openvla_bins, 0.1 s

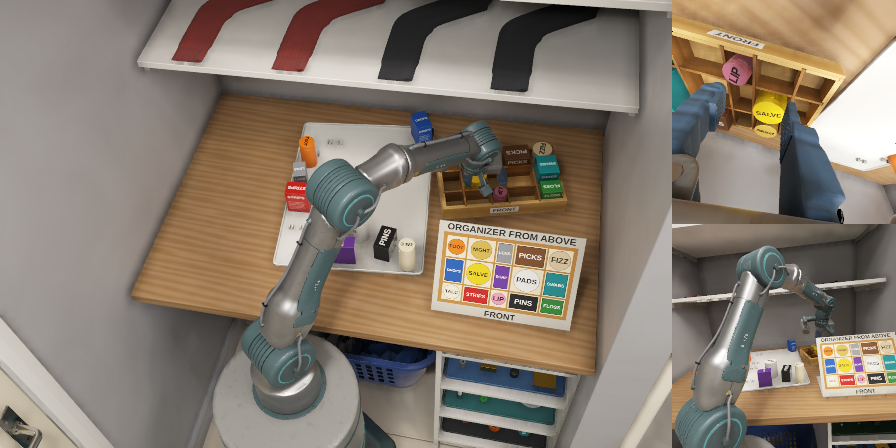R 329 -108 1845, 10 26 96, -100 4 9, 67. Base. Camera 1526, -9 -60 -79

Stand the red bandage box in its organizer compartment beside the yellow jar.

105 127 130 128 129 129 191 128 128 128
